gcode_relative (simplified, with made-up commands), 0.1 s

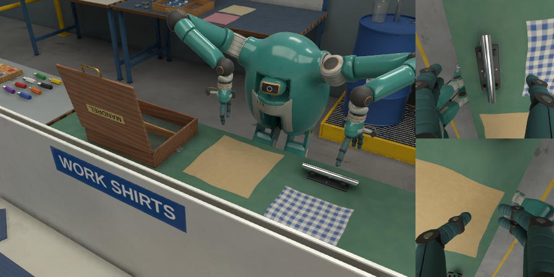R 348 -123 120, -1 -1 -100, -93 -36 1, 42, tips 0 -30 145, 12 29 147, -12 29 147. L 354 410 134, -1 0 -100, 98 -17 0, 126, tips 0 75 145, 12 -74 147, -12 -74 147. Base. Camera 1605 608 983, -70 -45 -56, -54 84 -2

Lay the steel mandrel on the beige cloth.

T1 G91 G1 X1.6 Y-0.6 Z-6.8 A0.0 B0.2 C-5.8 S41.8
T2 G91 G1 X-2.0 Y9.4 Z-0.9 A-0.1 B0.0 C3.2 S126.1
